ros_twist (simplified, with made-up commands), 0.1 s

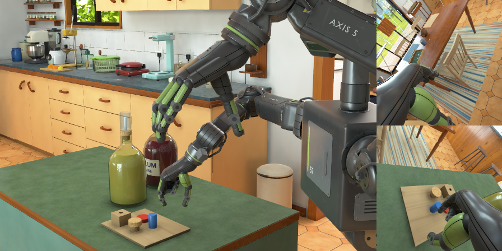R 421 -291 92, 1 1 -100, 99 -17 1, 28, tips 15 17 124, 15 76 125, 6 43 74, -10 40 66, -21 39 60. L 420 372 463, 0 0 -100, -100 0 0, 96, tips 15 12 123, 21 -106 124, 4 -106 125, -13 -107 122, -28 -104 102. Base. Camera 506 1123 643, -9 -97 -22, -100 9 -2

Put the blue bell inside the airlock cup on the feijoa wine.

right_twist: {linear: {x: 0.096, y: -0.032, z: 0.027}, angular: {x: 0.01, y: 0.00, z: -0.71}}
right_gripper: {position: 0.028}
right_thumb: {thumb_x: 0.000, thumb_y: 0.000, thumb_z: 0.000}
right_index: {index_x: 0.000, index_y: 0.000, index_z: 0.000}
right_middle: {middle_x: 0.000, middle_y: 0.000, middle_z: 0.000}
right_ring: {ring_x: 0.000, ring_y: 0.000, ring_z: 0.000}
right_little: {little_x: 0.000, little_y: 0.000, little_z: 0.000}
left_twist: {linear: {x: 0.000, y: 0.000, z: 0.000}, angular: {x: 0.00, y: 0.00, z: 0.00}}
left_gripper: {position: 0.096}
left_thumb: {thumb_x: 0.000, thumb_y: 0.000, thumb_z: 0.000}
left_index: {index_x: 0.000, index_y: 0.000, index_z: 0.000}
left_middle: {middle_x: 0.000, middle_y: 0.000, middle_z: 0.000}
left_ring: {ring_x: 0.000, ring_y: 0.000, ring_z: 0.000}
left_little: {little_x: 0.000, little_y: 0.000, little_z: 0.000}
cmd_vel: {linear: {x: 0.000, y: 0.000}, angular: {z: 0.00}}
